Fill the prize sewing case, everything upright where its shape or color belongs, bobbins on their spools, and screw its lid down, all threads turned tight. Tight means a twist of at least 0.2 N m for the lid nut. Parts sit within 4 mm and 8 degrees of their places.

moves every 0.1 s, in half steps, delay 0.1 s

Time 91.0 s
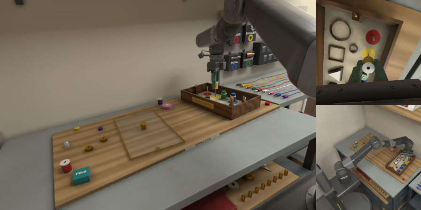C522 R567574487500600500564500577026e561487399

R498546496
R500540497
R500524497
R500510497500500500510
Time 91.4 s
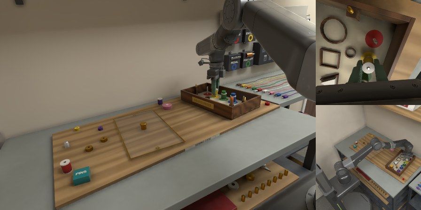C522 R567584487500600500564500577026e561491400

R500500497500500500507
hold
hold
hold
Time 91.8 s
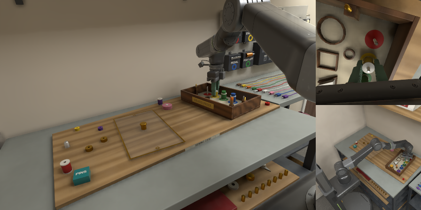C522 R567586487500600500564500577034e561492401

hold
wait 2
R500480497
R498458496
R492440497
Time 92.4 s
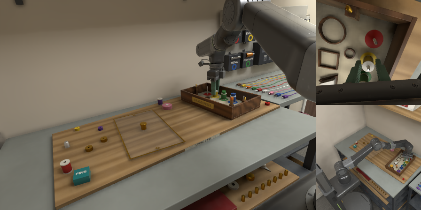C522 R567583487500600500564500577033e561491400

R483436496500500500503
R462446495502500501500
R434464492503500502506
R405482489503500502500
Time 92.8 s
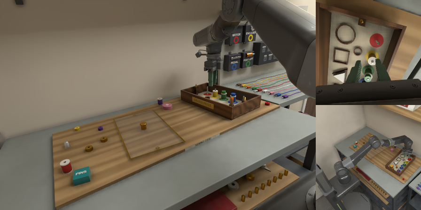C522 R561571486499600501564500577033e559485398

R389494487504500505506
R379500487504500505500
R377502486504500505500
R374502487505500506500
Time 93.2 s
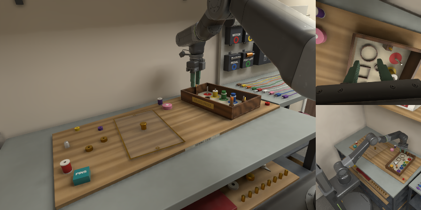C522 R537570485496600503564500577040e548483395

R376502488505500506500
R377502486504500505500
R379504487504500505500
R388508489504500505500
